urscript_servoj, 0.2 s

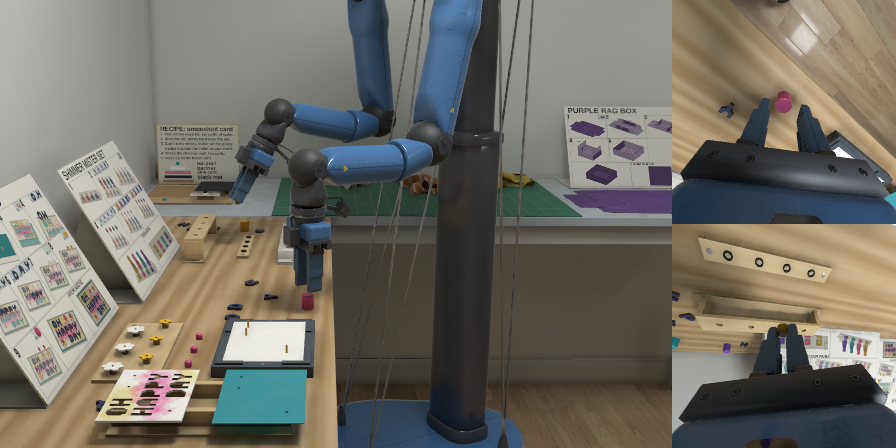R joints -12 -17 119 -8 -74 15, 435 -171 132, 50 -3 -87, 5 100 -1, 13. L joints 12 7 87 0 -93 -9, 469 300 54, 0 0 -100, -6 100 0, 38. Torso joints 788. Base. Camera 1121 1676 536, -45 -86 -23, -89 46 1
servoj([-0.2052, -0.2919, 2.0796, -0.1341, -1.2854, 0.2542]) # right
rq_move(220) # right
servoj([0.2145, 0.1164, 1.5116, 0.0009, -1.6297, -0.1552]) # left
rq_move(152) # left
set_torso([0.788])
set_base([0.000, 0.000, 0.0000])

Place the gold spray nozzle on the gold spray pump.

servoj([-0.3986, -0.3347, 2.1254, -0.2065, -1.3082, 0.4145]) # right
rq_move(239) # right
set_base([0.000, 0.000, 0.0002])
